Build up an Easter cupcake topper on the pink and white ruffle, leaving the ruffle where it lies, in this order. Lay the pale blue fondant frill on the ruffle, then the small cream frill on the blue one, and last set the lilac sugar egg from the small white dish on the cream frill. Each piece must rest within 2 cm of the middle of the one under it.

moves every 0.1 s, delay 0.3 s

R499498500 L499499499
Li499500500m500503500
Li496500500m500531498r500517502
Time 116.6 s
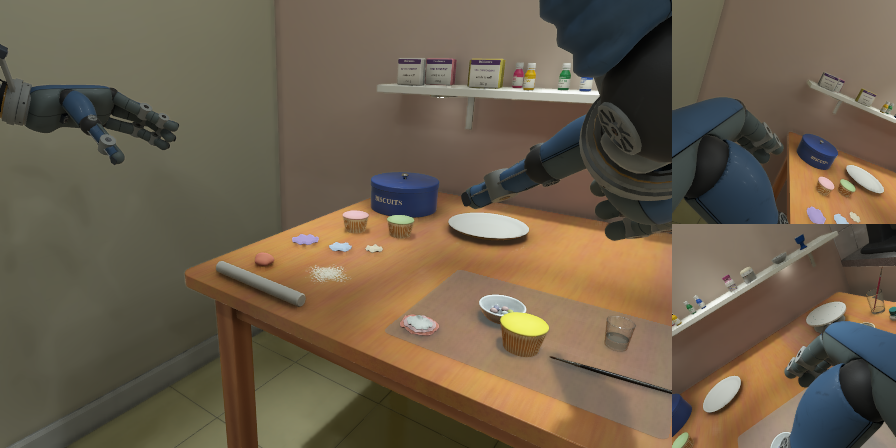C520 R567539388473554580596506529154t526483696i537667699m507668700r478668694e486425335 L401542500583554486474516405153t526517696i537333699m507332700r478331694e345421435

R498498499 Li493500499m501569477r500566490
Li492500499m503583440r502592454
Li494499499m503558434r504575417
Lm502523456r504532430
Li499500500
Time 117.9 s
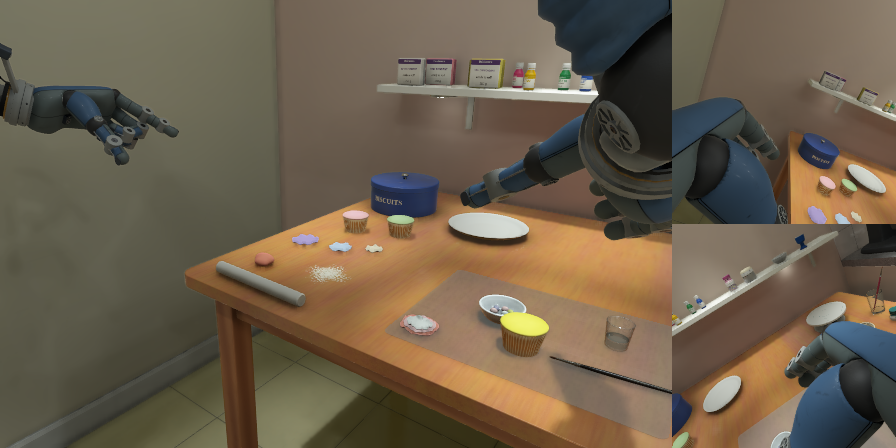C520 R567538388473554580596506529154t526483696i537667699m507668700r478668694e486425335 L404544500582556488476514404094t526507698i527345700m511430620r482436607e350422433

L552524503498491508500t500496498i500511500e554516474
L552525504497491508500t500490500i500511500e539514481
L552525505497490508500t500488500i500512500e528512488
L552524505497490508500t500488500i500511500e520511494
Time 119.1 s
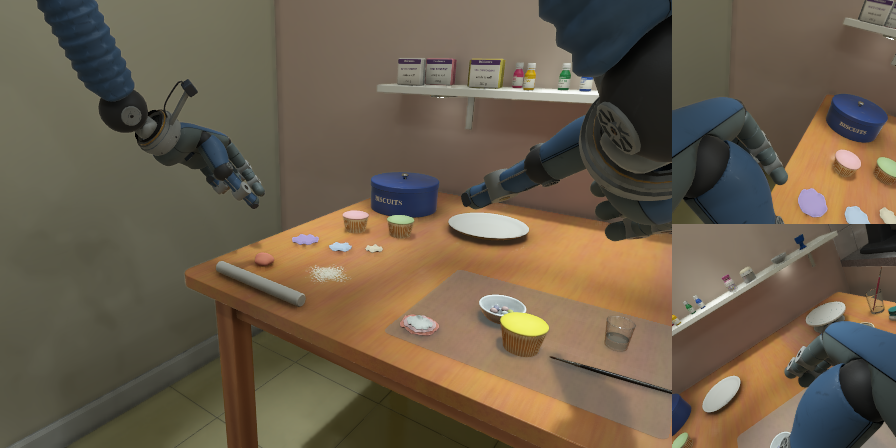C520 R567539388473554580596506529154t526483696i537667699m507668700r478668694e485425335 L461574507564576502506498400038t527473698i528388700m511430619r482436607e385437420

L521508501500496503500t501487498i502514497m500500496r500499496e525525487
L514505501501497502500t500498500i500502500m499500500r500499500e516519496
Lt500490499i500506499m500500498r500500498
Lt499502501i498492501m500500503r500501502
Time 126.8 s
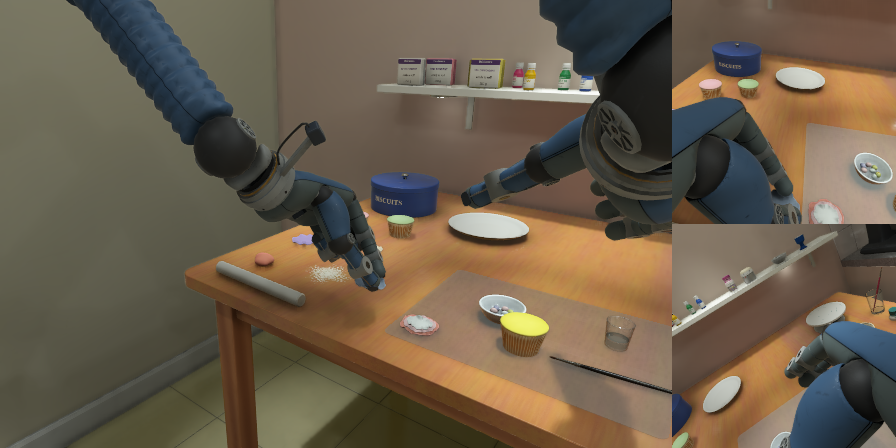C520 R567539388473554580596506529154t526483696i537667699m507668700r478668694e485425335 L521585429555582483476496403005t527450698i530408700m511430610r482434598e395460431

L524518493e515548504
L516516495e510543506
L507514498e506534506
L503510499
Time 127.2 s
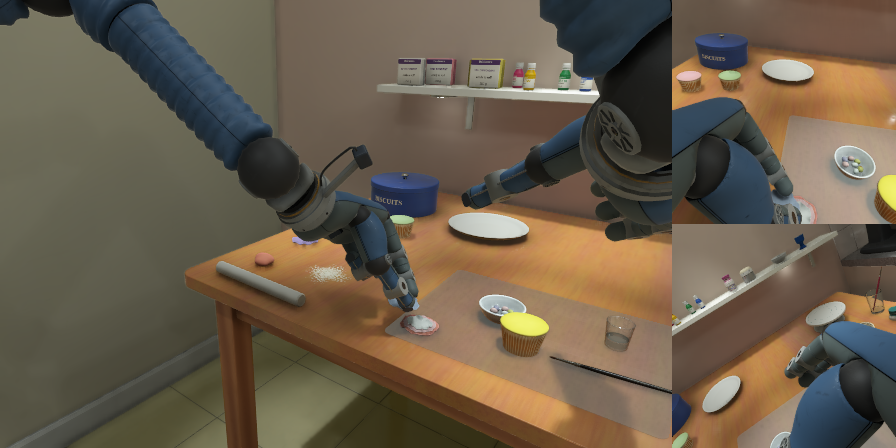C520 R567539388473554580596506529154t526483696i537667699m507668700r478668694e485424335 L534592426554583483476495403005t527450698i530408700m511430610r482434598e402477433

L500506500
hold
L498499499
hold
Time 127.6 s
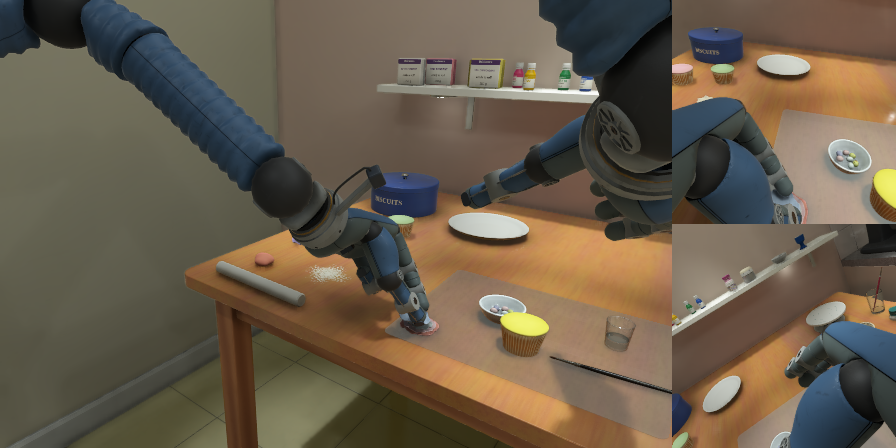C520 R567539388473554579596506529154t526483696i537667699m507668700r478668694e485424335 L537597426555582483476496403005t527450698i530408700m511430610r482434598e403484434

hold
hold
hold
L499498500
hold
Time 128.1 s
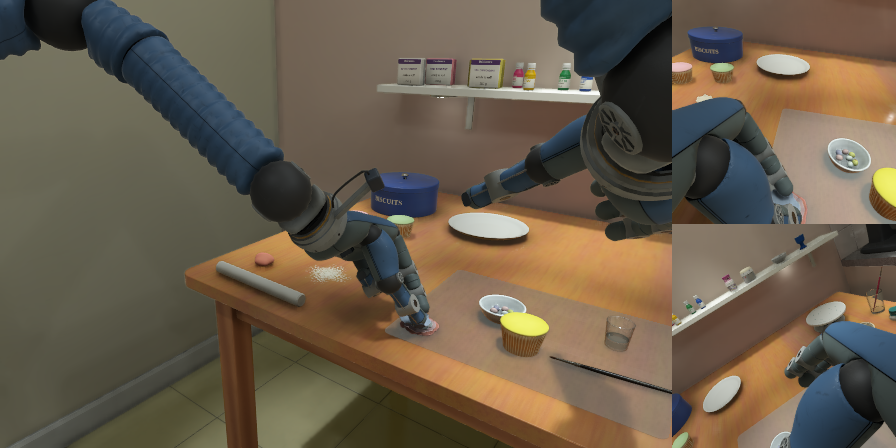C520 R567539388473554580596506529154t526483696i537667699m507668700r478668694e485424335 L537597425555582483476496403005t527450698i530408700m511430610r482434598e403484434

hold
L499498499
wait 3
Li500501500m500500501r500500501
L498497500t500500499i499496500m500500503r500500504
Lt500503500i499491500m500500508r500501508
Li499490500m500500508r500501507
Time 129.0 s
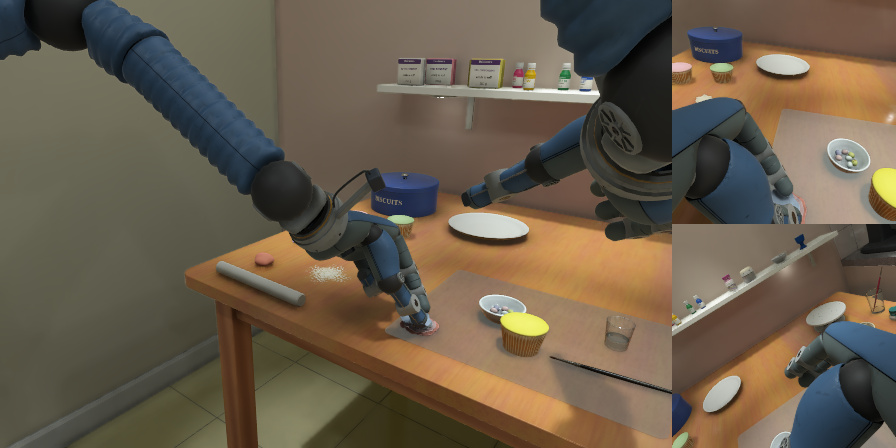C520 R567539388473554580596506529154t526483696i537667699m507668700r478668694e485424335 L537597425555582483476496403005t527450698i530408700m511430610r482434598e403484434

Lt500503501
hold
Li499499500r500500501
L499497500
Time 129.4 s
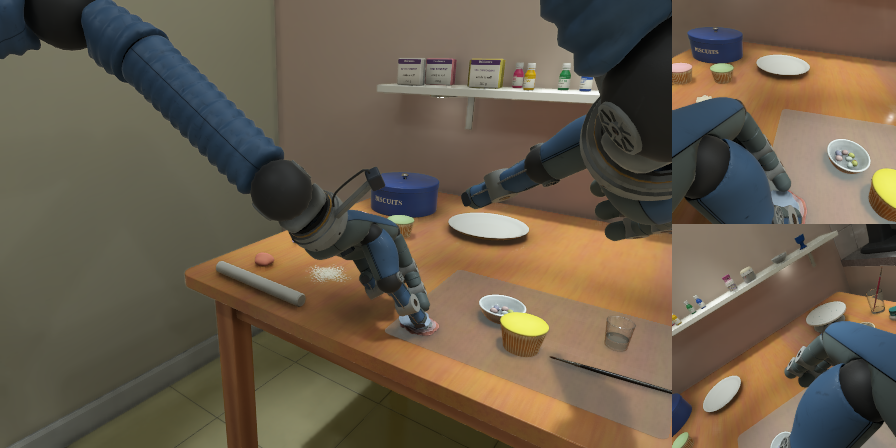C520 R567539388473554580596506529154t526483696i537667699m507668700r478668694e485424335 L537597425555582483476496403012t526453698i529398700m511430619r482435606e403484434

hold
L499496500
L498496499
hold
hold
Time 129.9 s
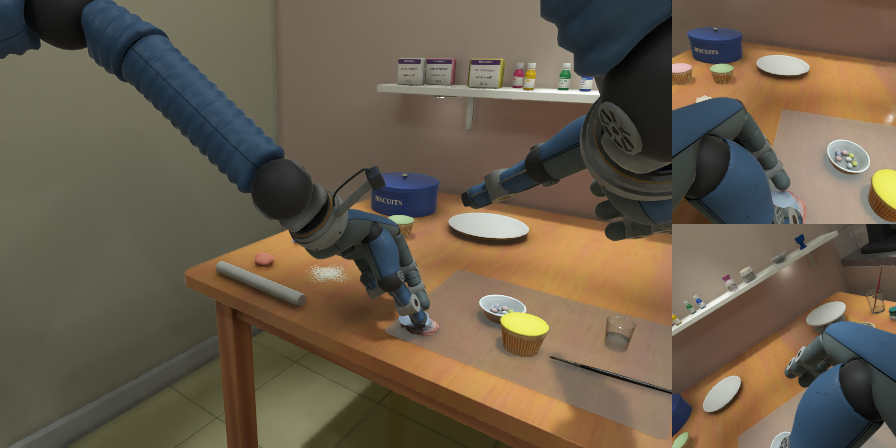C520 R567539388473554580596506529154t526483696i537667699m507668700r478668694e485424335 L537597425555582483476496403014t526453698i528398700m511430619r482435607e403484434

hold
L498486501t500499500
L497474503500499500500
L493461512500497500500
L489460522500496500500
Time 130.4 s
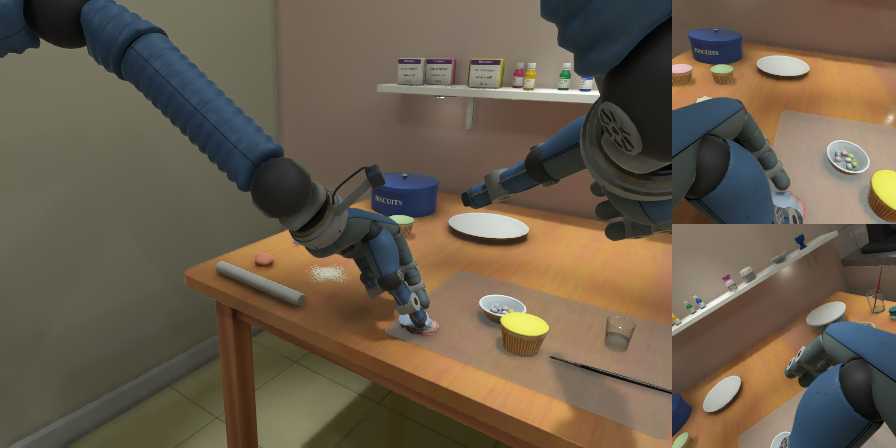C520 R567539388473554580596506529154t526483696i537667699m507668700r478668694e485424335 L537596425555582483476496403014t526453698i528398700m511430619r482435607e402483434

L484466536500495500500
L479476546500494501500
L476487553499494501500
L476494555500494500500
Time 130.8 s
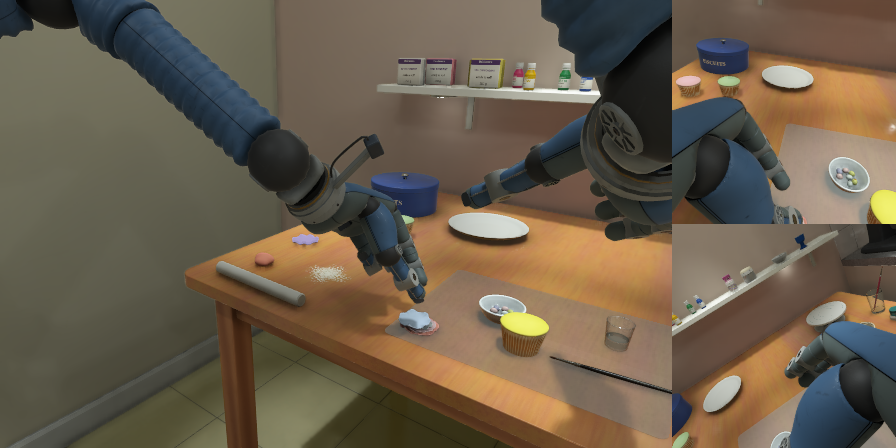C520 R567539388473554580596506529154t526483696i537667699m507668700r478668694e485424335 L535583431556581486480496402013t527453698i528398700m511430619r482435607e397473437

L476501554500494500500
L476503553500494500500e484510521
L476504554500493500500e484512521
L475504555500493500500
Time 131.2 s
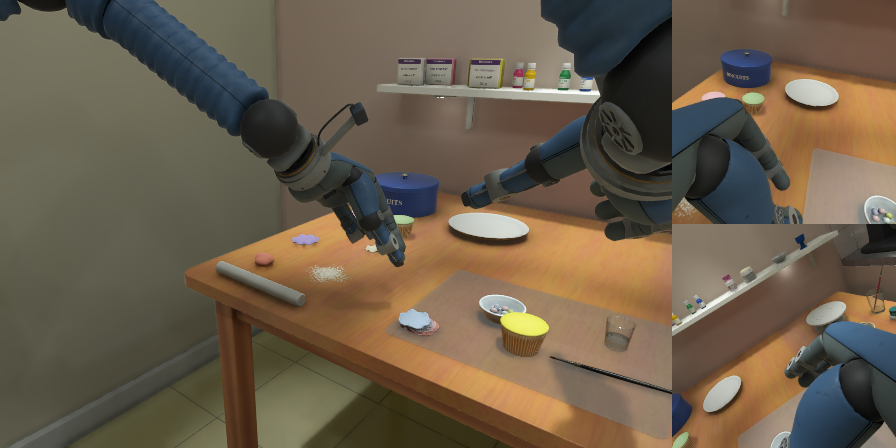C520 R567539388473554580596506529154t526483696i537667699m507668700r478668694e485424335 L527579450557582490488496401013t527453698i528398700m511430619r482435607e389470445

L476504554501493500500
L476504553501494500500
L476504553501493500500
L476504554500493500500
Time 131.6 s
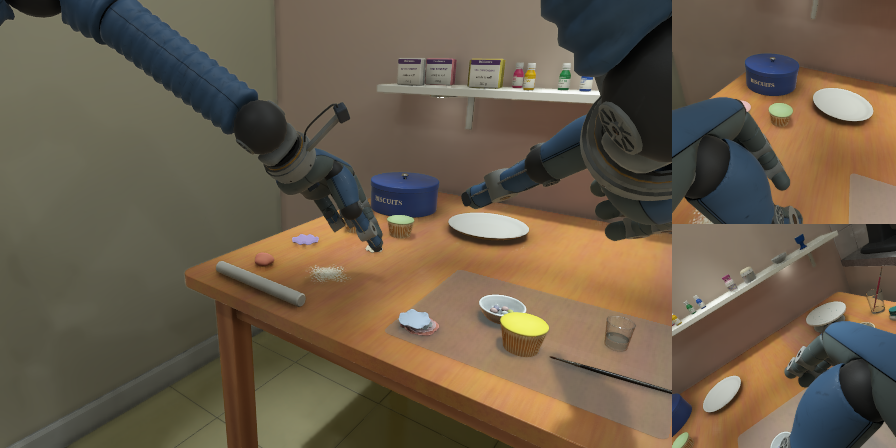C520 R567539388473554580596506529154t526483696i537667699m507668700r478668694e485424335 L519581471557582494496495400013t527453698i528398700m511430619r482435607e382472453

L477503552500493500500
L477504549501494500500
L481503540501495500500
L484502532501496500500
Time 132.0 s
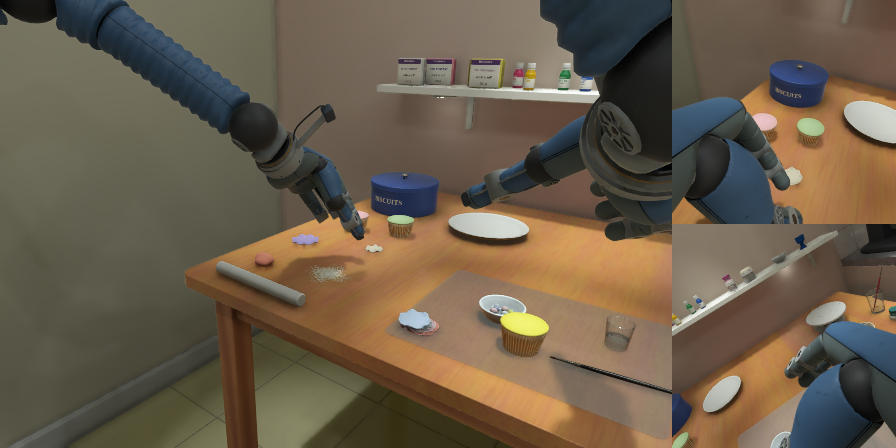C520 R567539388473554580596506529154t526483696i537667699m507668700r478668694e486424334 L511584492558582498504495400013t527453698i528398700m511430619r482435607e375475459

L490500519
L495498508501498500500
hold
hold
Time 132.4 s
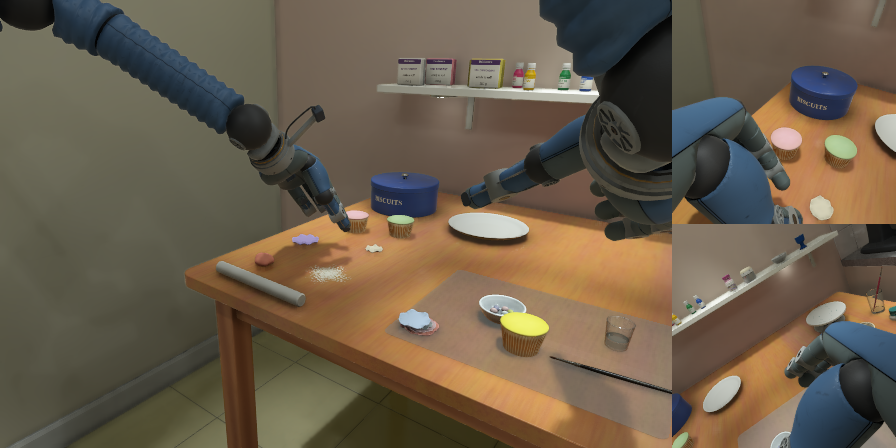C520 R567539388473554580596506529154t526483696i537667699m507668700r478668694e486424334 L504585507557582501509495401013t527452698i528398700m511430619r482435607e372477462

hold
L507503500
L516509501
L527516500
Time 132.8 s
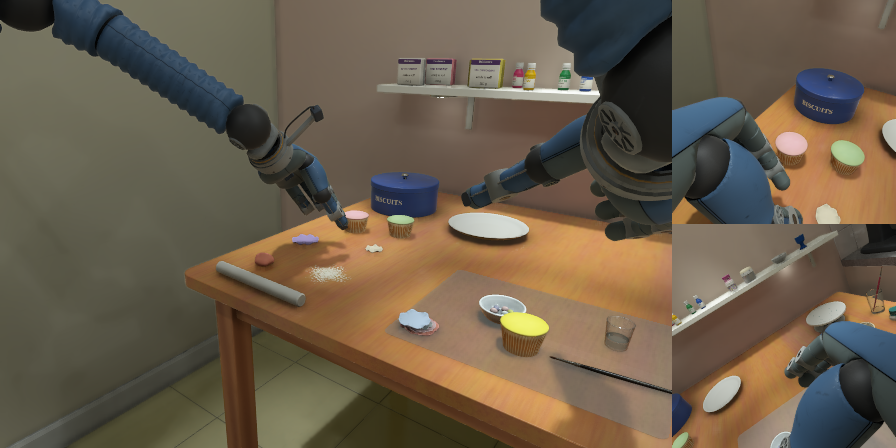C520 R567539388473554580596506529154t526483696i537667699m507668700r478668694e486424334 L504585508557582503511496401013t527452698i528398700m511430619r482435607e372476461

L531519500
L531519500
L527518500
L520516500
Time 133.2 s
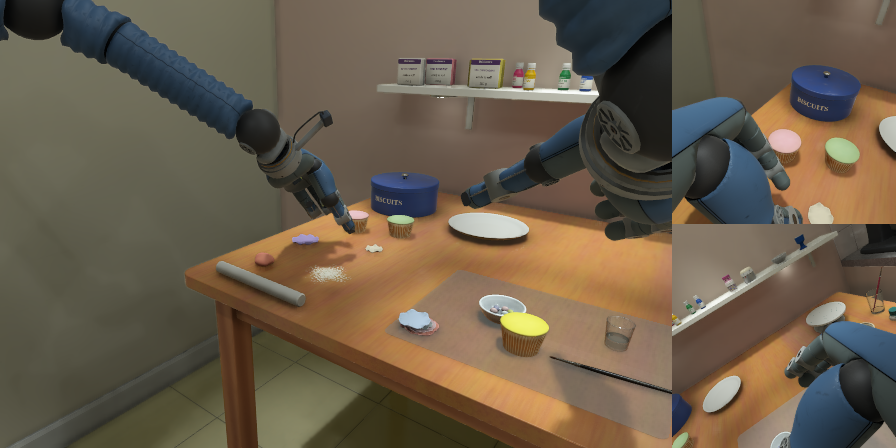C520 R567539388473554580596506529154t526483696i537667699m507668700r478668694e485424335 L511590508557582502510495401013t527452698i528398700m511430619r482435607e380484458

L513514500
L507512500
L503509500
L500506499
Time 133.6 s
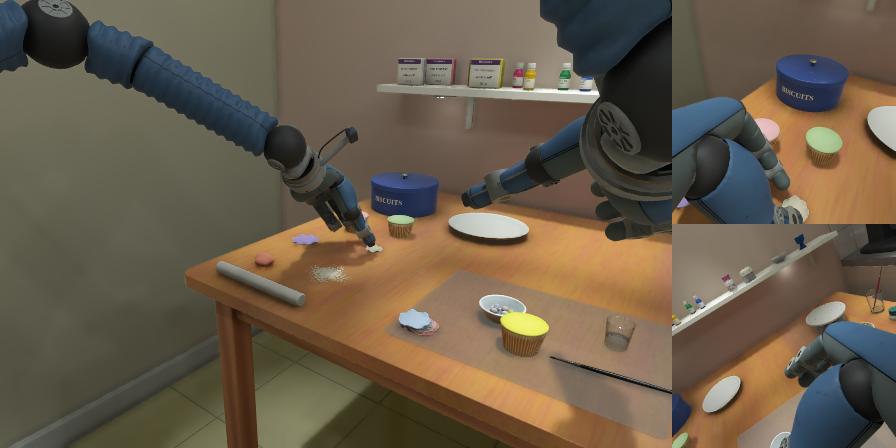C520 R567539388473554580596506529154t526483696i537667699m507668700r478668694e485424335 L521597508557582502510495401013t527452698i528398700m511430619r482435607e388494454

hold
hold
Li500498501
hold
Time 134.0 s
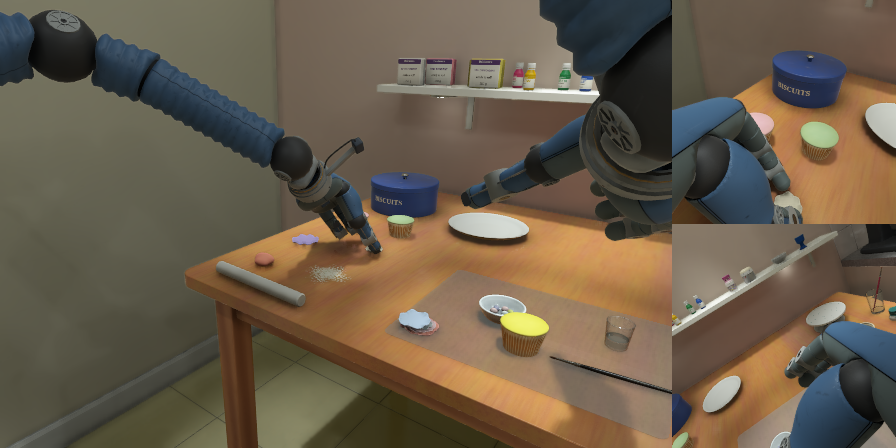C520 R567539388473554580596506529154t526483696i537667699m507668700r478668694e485424334 L523600509557582503511496401012t527452698i529399699m511430619r482435607e389497453

Lt500496500i500501501
L499501499t500495500i500503501
L499500498t500494500i500504500
Lt499495500i500506500
Lt500495500i501506500
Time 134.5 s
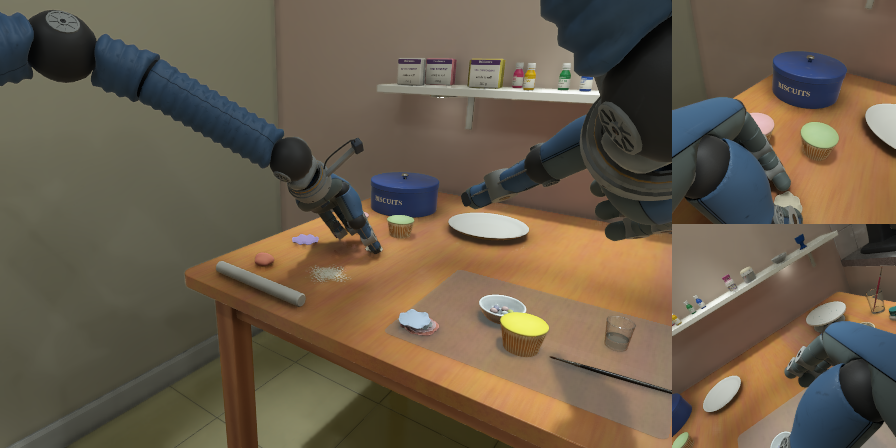C520 R567539388473554580596506529154t526483696i537667699m507668700r478668694e486424335 L523600509557582503511496401010t527451698i529400700m511430619r482435607e389497453

Lt500495500i501506500
Lt500495500i501507500
Lt499495500i500506500
L498500500t499494500i500507500
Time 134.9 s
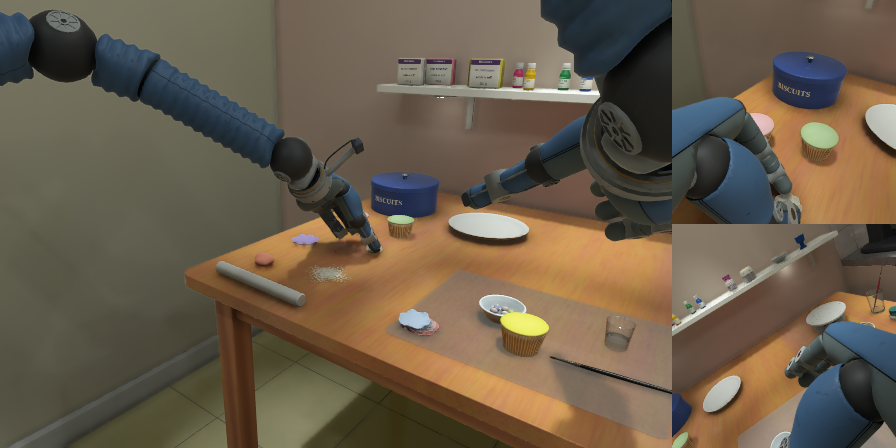C520 R567539388473554580596506529154t526483696i537667699m507668700r478668694e486424334 L523600509557582503511496401000t527444698i530406701m511430619r482435607e389496453

Lt499497498i500504498m500500499r500500499
Lt499496498i501504498m500500496r500500496
Lm500501495r500500495
Lm500501495r500500495
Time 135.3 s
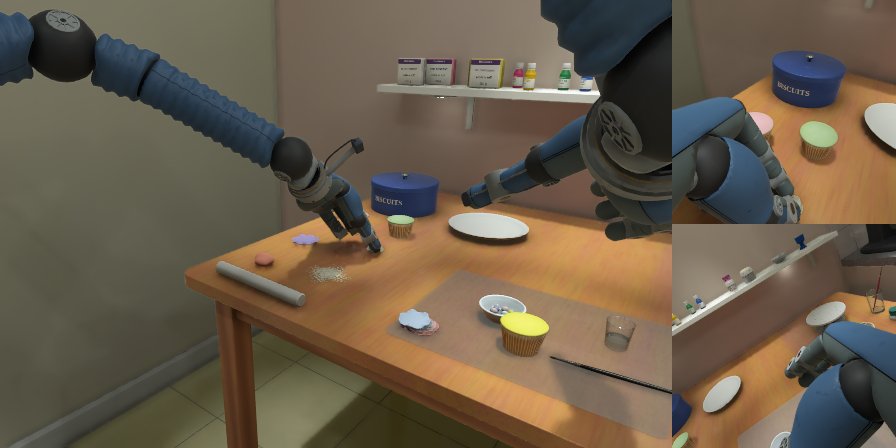C520 R567539388473554580596506529154t526483696i537667699m507668700r478668694e486424334 L523600508557582502511496401000t527441699i530412701m511430619r482435607e389496453

Lm500500495r500499496
L498499499
L498494499
L498488499
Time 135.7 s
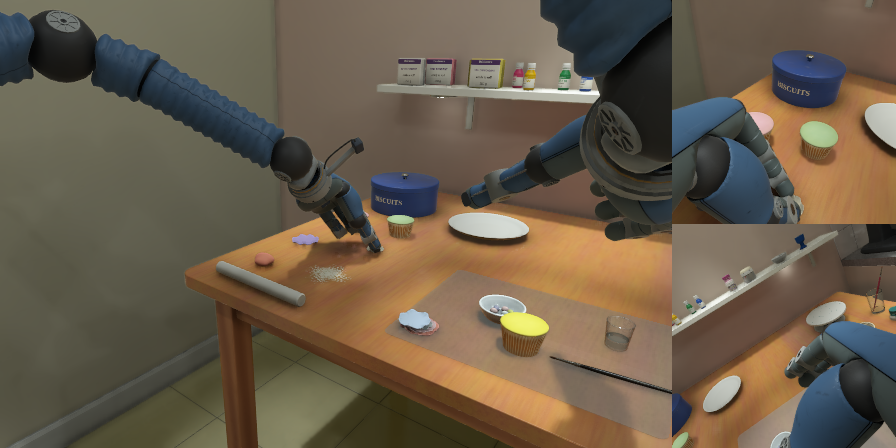C520 R567539388473554580596506529154t526483696i537667699m507668700r478668694e485424335 L523600508557582502511496401000t528442698i530411701m511430614r482435601e389496453

L498478497500501500500m500500499r500500499
L497470494500502500500
L496463485500503500500
L496460476500505500500
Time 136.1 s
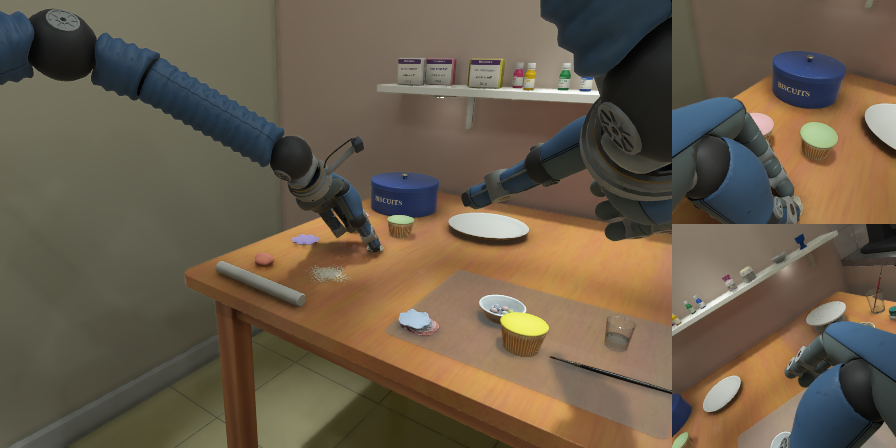C520 R567539388473554579596506529154t526483696i537667699m507668700r478668694e485424334 L523598509558582503511496401000t527442698i530411701m511430611r482434599e388494453

L495465462500506500500e489475502
L494473452499507501500
L494483445499507501500
L494490442499508501500
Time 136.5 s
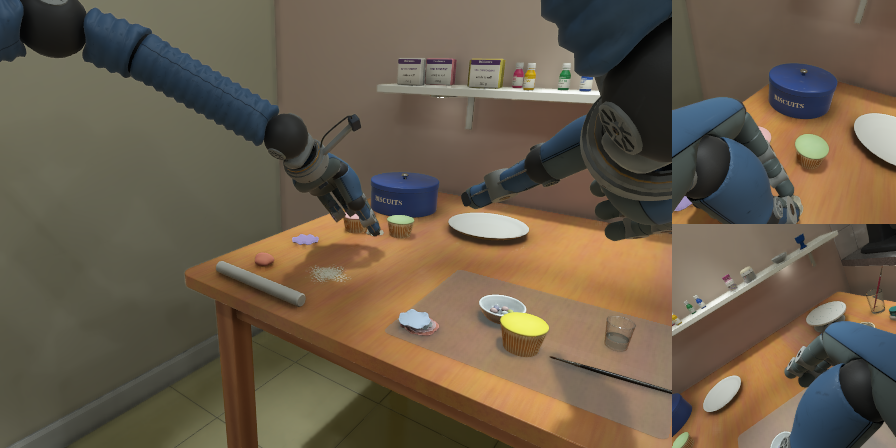C520 R567539388473554580596506529154t526483696i537667699m507668700r478668694e486424334 L522585502558581501506496400000t527442698i530411701m511430610r482434598e384482454

L494496440499508501500
L493499440499508500500
L493501440499508500500
L493501440499508501500
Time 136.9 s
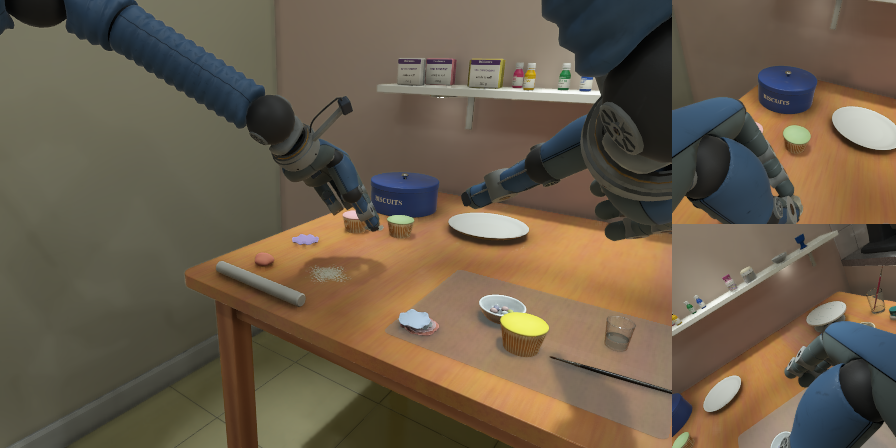C520 R567539388473554580596506529154t526483696i537667699m507668700r478668694e486424334 L520579482558582496498497400000t527442698i530411701m511430610r482434598e381473453

L494502440498508501500
L494501440498508501500e508499493
L494501442499507501500e508500493
L494501446499507501500
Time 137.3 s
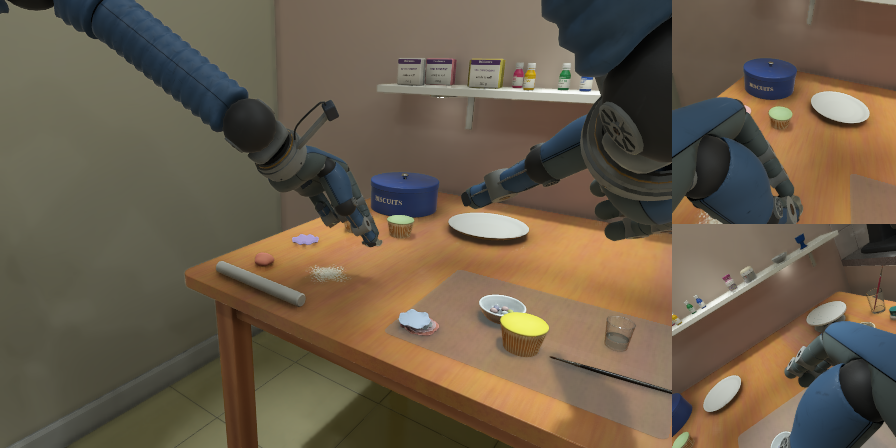C520 R567539388472554579596506529154t526483696i537667699m507668700r478668694e485424334 L517579460557581491489497401000t527442698i530411701m511430610r482434598e382468450

L495501454499506501500
L496501463499505500500
L497500477
L497500489499502500500
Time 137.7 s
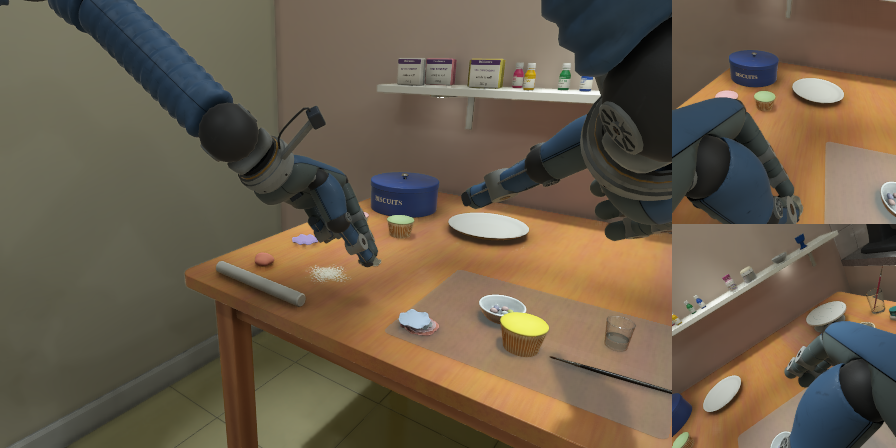C520 R567539388473554579596506529154t526483696i537667699m507668700r478668694e485424335 L515580439556582486481497402000t527442698i530411701m511430610r482434598e385466447

hold
hold
L499498500499501500500
hold
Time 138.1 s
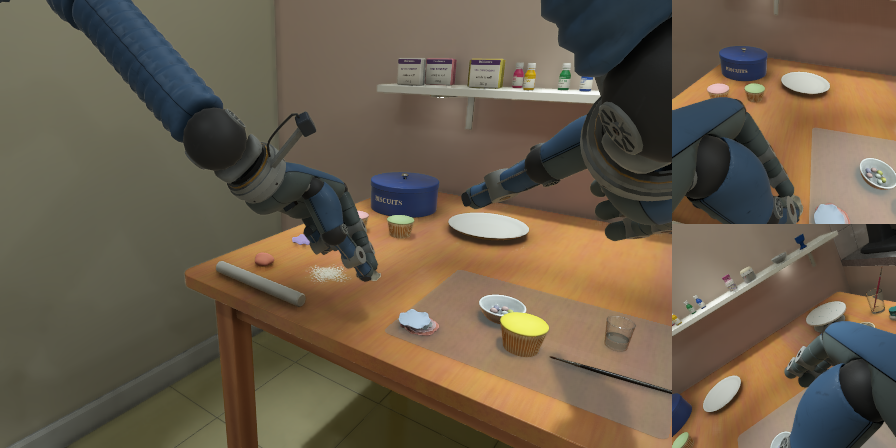C520 R567539388473554580596506529154t526483696i537667699m507668700r478668694e485424335 L515580431556582484478497403000t527442698i530411701m511430610r482434598e386466446

hold
L508503497
L519507495
L531514491
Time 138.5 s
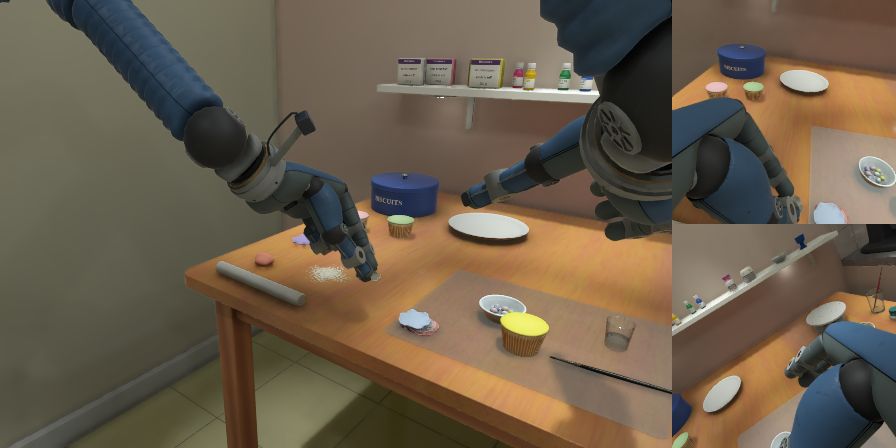C520 R567539388473554580596506529154t526483696i537667699m507668700r478668694e485424335 L515580431555582483477496403000t527442698i530411701m511430610r482434598e385466446

L536518490
L536520490
L532521491
L523519494
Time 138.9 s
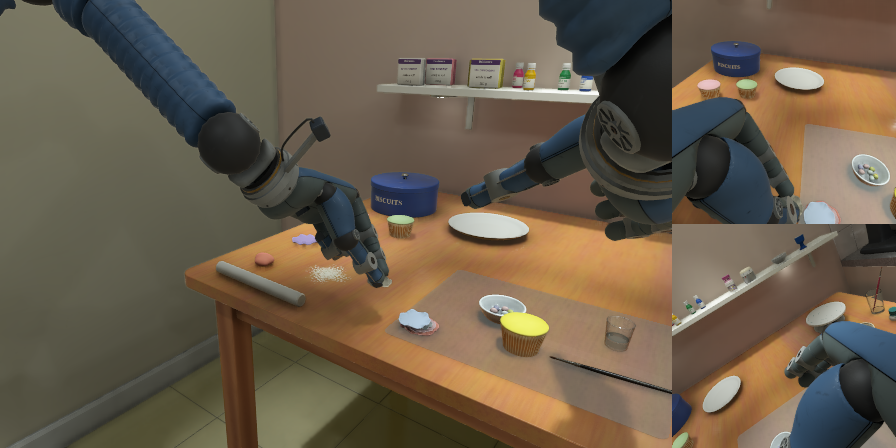C520 R567539388473554580596506529154t526483696i537667699m507668700r478668694e485424335 L523584429555582482476495403000t527442698i530411701m511430610r482434598e393472441

L515518495
L507514497
L503511498
hold
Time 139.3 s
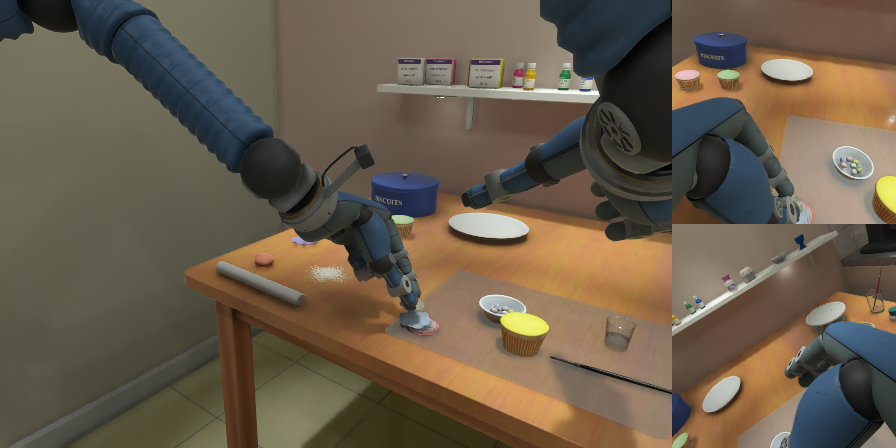C520 R567539388473554580596506529154t526483696i537667699m507668700r478668694e485424335 L534593426554582483476495403000t527442698i530411701m511430610r482434598e401481435

hold
hold
L498499500
hold
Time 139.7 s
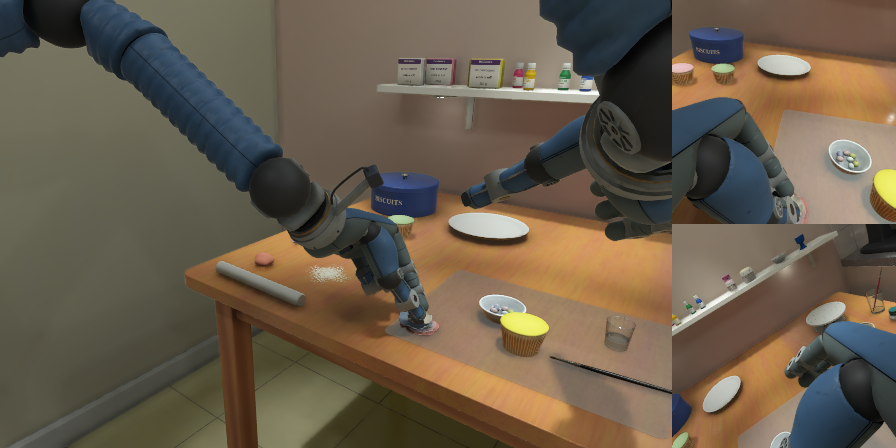C520 R567539388473554580596506529154t526483696i537667699m507668700r478668694e485424335 L536597426555582483477495403000t527442698i530411701m511430610r482434598e402484435

hold
hold
Lt500496499i500503499m500500501
Lt500500499i500499499m500500504r500500503
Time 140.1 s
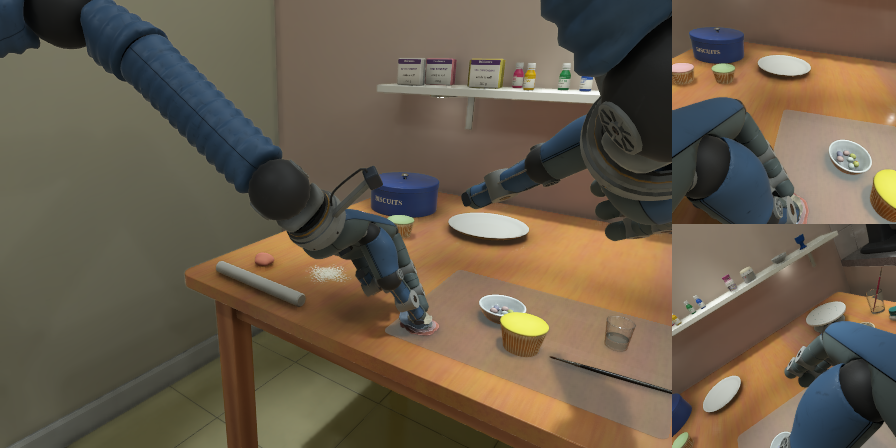C520 R567539388473554580596506529154t526483696i537667699m507668700r478668694e485424335 L536597426555582483477496403000t527442698i530411701m511430610r482434598e402484435

Lt500503499i499494499m500500508r500501507
Lt500504500i499493500m500500508r500501508
Lt500504500i499493500m500500504
Li499494501m500500502
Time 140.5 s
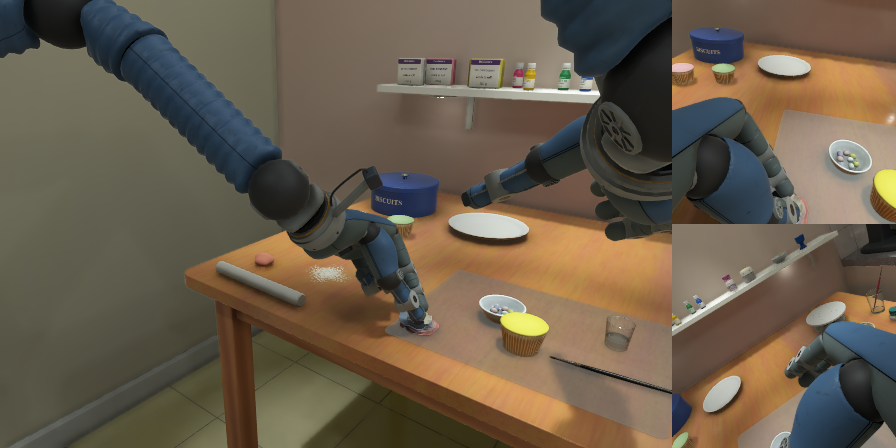C520 R567539388473554580596506529154t526483696i537667699m507668700r478668694e485424335 L536597426555582483477496403000t527443698i530410700m511430615r482435602e402484435

L499497500t500501500i499495501
Li499495501
L499496500
L498496499
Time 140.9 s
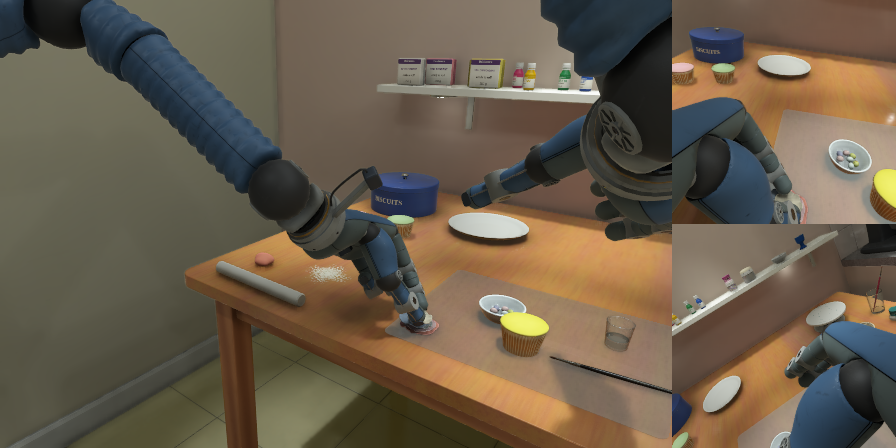C520 R567539388473554580596506529154t526483696i537667699m507668700r478668694e485424335 L536597425555582483477496403003t527447698i529404700m511430620r482435607e402484435

L498496499i500500501
Lt500497499i500503499m500500499r500500499
Lt500499500i501503499m499500500
hold
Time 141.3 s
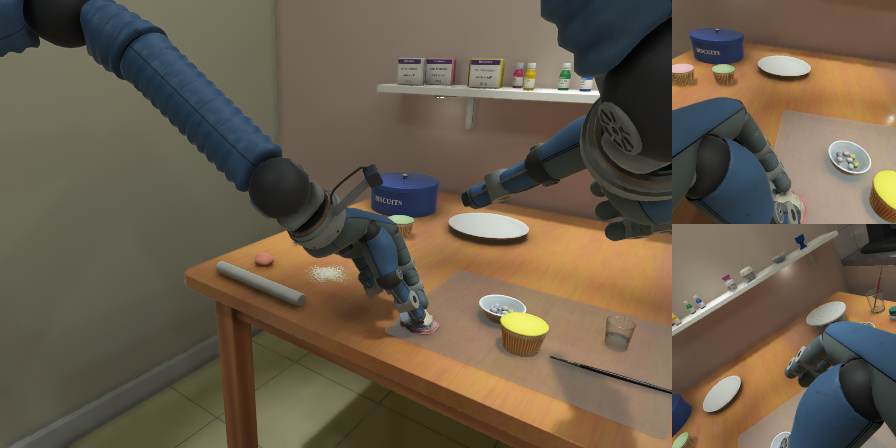C520 R567539388473554580596506529154t526483696i537667699m507668700r478668694e485424335 L536596425555582483477496403006t527447698i529400701m511430620r482435607e402483435

Lt500501501
Lt500501500r500500501
Ri499500500m500498500 Lm501500500
Ri497500500m500477499r500487502
Ri493500499m501436480r500441493
Ri492500499m502416444r502403452
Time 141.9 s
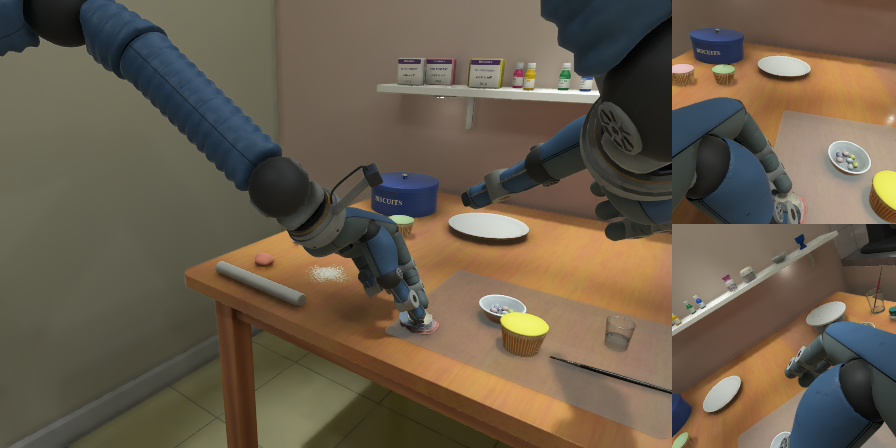C520 R567539388473554580596506529154t526483696i537667698m507667700r478668694e485424335 L536596425555582483477496403004t526447698i530404700m510430620r482435607e402483435

Ri493501499m503436428r503421421
Rm502472448r503465433
Rr502496465
Ri500499500m501499493r501500487
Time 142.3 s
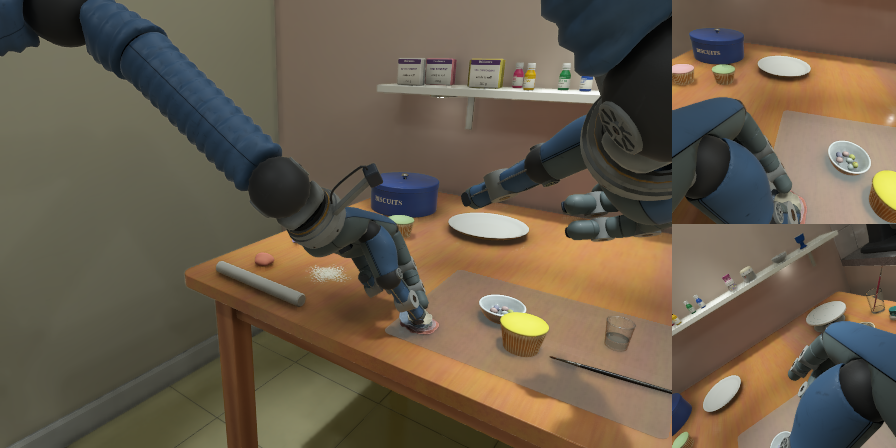C520 R567539388473554579596506529114t526482696i528667697m509577643r480569644e485424335 L536596425555582483477496403004t526447698i530404700m511430620r482435607e402483435

Rr500500494
hold
Le506497490
Le508492485
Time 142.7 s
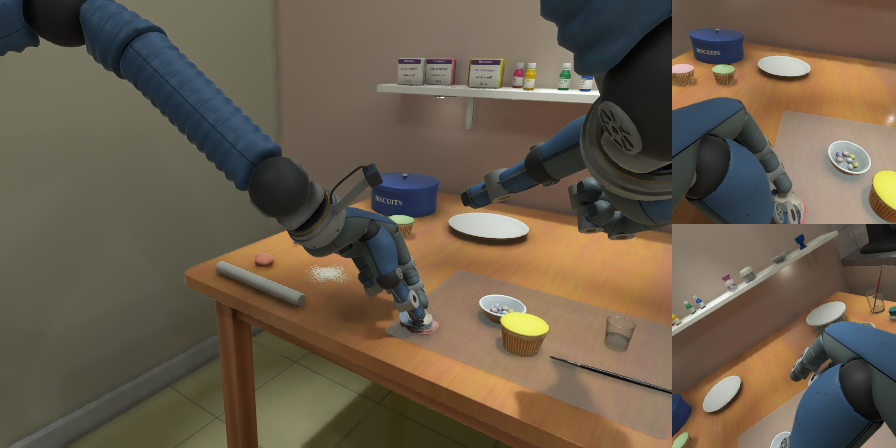C520 R567539388473554579596506529110t526482696i527666697m511570620r482564608e485424335 L536596425555582483477496403004t526447698i530404700m511430620r482435607e402483435

Rt500502501i500494502 Le510489481
Rt500510502i500481503 L498490500
Rt500511502i500481502 L497479502501501501500
Rt500512500i500487500 L494469505501505501500
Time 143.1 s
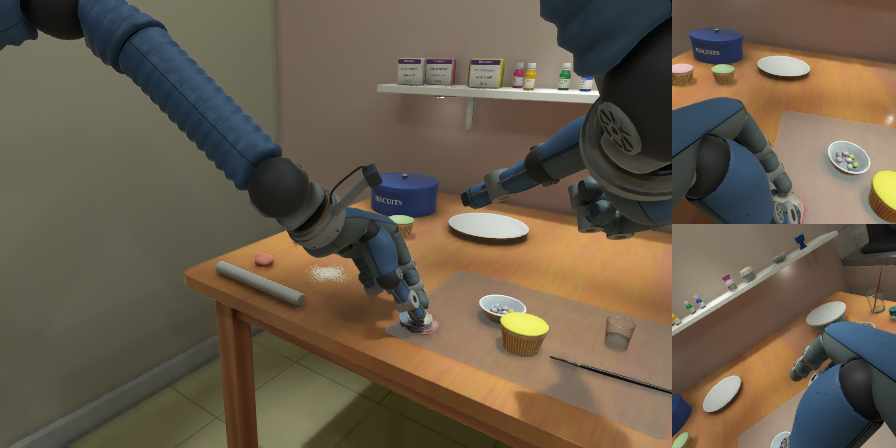C520 R567539388473554580596506529109t527483696i527665698m511570620r482564607e485424335 L536596425555581483476495403004t526447698i530404700m511430620r482435607e404479431

Rt500511500i500490500 L491465509502511502500
Rt500510500i500489500 L486465516502516502500
Rt500512500i500488500 L480467524502519502500
Rt500511500i500489500 L474472531501520502500
